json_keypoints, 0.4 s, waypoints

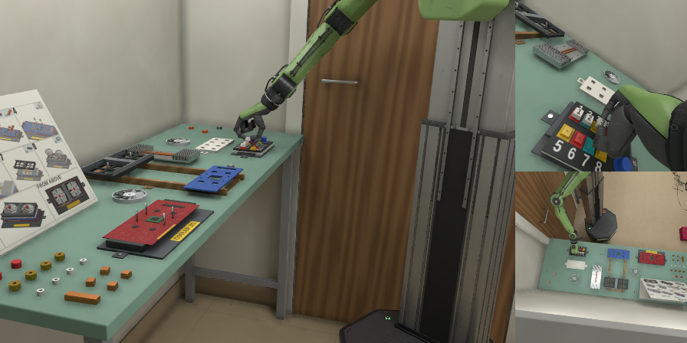R 200 -623 35, 6 0 -100, 51 -86 3, 6, tips 17 32 106, 18 61 109, 6 45 62, -10 44 55. Base. Camera 1391 729 454, -65 -71 -28, -74 67 3
{"arm": {"points": [193.2, -622.9, 155.1, 193.6, -612.2, 34.9, 206.6, -634.2, 35.7], "thumb": [16.7, 32.4, 106.3], "index": [17.9, 60.6, 108.6], "middle": [6.1, 45.2, 62.2], "ring": [-10.0, 43.6, 55.4]}, "base": [0.0, 0.0, 0.000]}

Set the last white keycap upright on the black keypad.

{"arm": {"points": [193.3, -621.9, 147.7, 197.3, -613.6, 27.7, 206.4, -631.4, 28.4], "thumb": [16.3, 37.9, 102.6], "index": [19.3, 53.1, 104.6], "middle": [6.2, 45.2, 62.2], "ring": [-10.0, 43.7, 55.4]}}
